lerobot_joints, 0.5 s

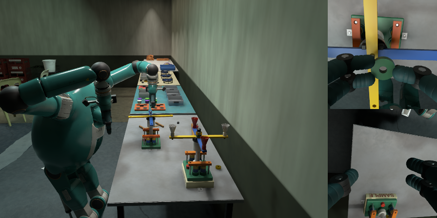R joints 89 112 -51 119 129 -96 -77, 314 -346 1137, -1 21 -98, -40 90 20, 60, tips 0 -39 145, 12 37 147, -12 38 146. L joints 105 76 -72 117 -72 92 -15, 406 211 1057, 1 0 -100, 19 -98 0, 19, tips 0 20 129, 12 -16 131, -12 -15 131. Torso joints 465. Base. Camera 662 -1288 1506, -12 95 -29, 99 13 1
{"right_j1.pos": 89.0, "right_j2.pos": 112.0, "right_j3.pos": -51.1, "right_j4.pos": 118.8, "right_j5.pos": 129.1, "right_j6.pos": -95.8, "right_j7.pos": -76.6, "right_grip.pos": 47, "right_thumb_x.pos": 0.0, "right_thumb_y.pos": -39.2, "right_thumb_z.pos": 145.4, "right_index_x.pos": 11.5, "right_index_y.pos": 37.4, "right_index_z.pos": 146.8, "right_middle_x.pos": -11.5, "right_middle_y.pos": 37.6, "right_middle_z.pos": 146.4, "left_j1.pos": 105.1, "left_j2.pos": 76.1, "left_j3.pos": -72.2, "left_j4.pos": 116.8, "left_j5.pos": -72.2, "left_j6.pos": 91.8, "left_j7.pos": -14.6, "left_grip.pos": 15, "left_thumb_x.pos": 0.0, "left_thumb_y.pos": 20.0, "left_thumb_z.pos": 129.2, "left_index_x.pos": 11.5, "left_index_y.pos": -16.2, "left_index_z.pos": 131.0, "left_middle_x.pos": -11.5, "left_middle_y.pos": -15.5, "left_middle_z.pos": 131.0, "t1.pos": 465.5, "forward.pos": 0.0, "left.pos": 0.0, "turn_left.pos": 0.0}

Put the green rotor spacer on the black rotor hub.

{"right_j1.pos": 89.1, "right_j2.pos": 112.0, "right_j3.pos": -51.0, "right_j4.pos": 118.9, "right_j5.pos": 129.1, "right_j6.pos": -95.8, "right_j7.pos": -76.5, "right_grip.pos": 48, "right_thumb_x.pos": 0.0, "right_thumb_y.pos": -39.4, "right_thumb_z.pos": 145.4, "right_index_x.pos": 11.5, "right_index_y.pos": 37.8, "right_index_z.pos": 146.8, "right_middle_x.pos": -11.5, "right_middle_y.pos": 37.5, "right_middle_z.pos": 146.5, "left_j1.pos": 102.5, "left_j2.pos": 80.0, "left_j3.pos": -72.2, "left_j4.pos": 121.2, "left_j5.pos": -72.8, "left_j6.pos": 90.2, "left_j7.pos": -15.0, "left_grip.pos": 3, "left_thumb_x.pos": 0.0, "left_thumb_y.pos": 15.0, "left_thumb_z.pos": 128.2, "left_index_x.pos": 11.5, "left_index_y.pos": -11.0, "left_index_z.pos": 128.6, "left_middle_x.pos": -11.5, "left_middle_y.pos": -10.3, "left_middle_z.pos": 128.6, "t1.pos": 465.4, "forward.pos": 0.0, "left.pos": 0.1, "turn_left.pos": 0.0}
